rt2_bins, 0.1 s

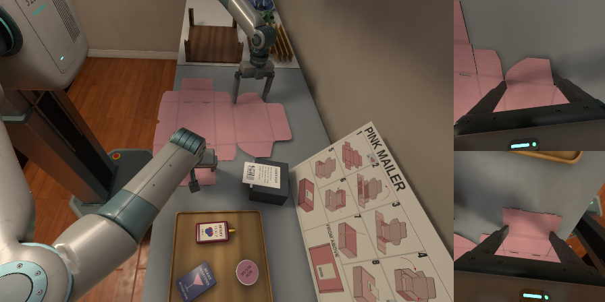R 460 -226 18, 0 34 -94, -100 -1 0, 111. L 687 122 23, -5 -9 -99, 97 23 -7, 128. Base. Camera 511 -610 660, 8 58 -81, 100 -5 6

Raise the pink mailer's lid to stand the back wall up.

0 128 128 128 128 128 128 34 127 128 135 115 130 134 0 128 128 128
